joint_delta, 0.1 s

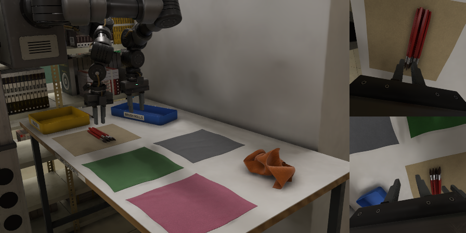R joints 89 12 -117 111 -65 -11 97, 422 -106 133, 0 0 -100, -100 1 0, 41. L joints 79 -10 -118 109 -67 -15 115, 292 -14 86, -7 0 -100, 100 -4 -7, 20. Torso joints 859. Base. Camera -282 -1322 514, 57 77 -29, 80 -60 -4

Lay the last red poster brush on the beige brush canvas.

R500500500500500501500500 L502509499507501498496500
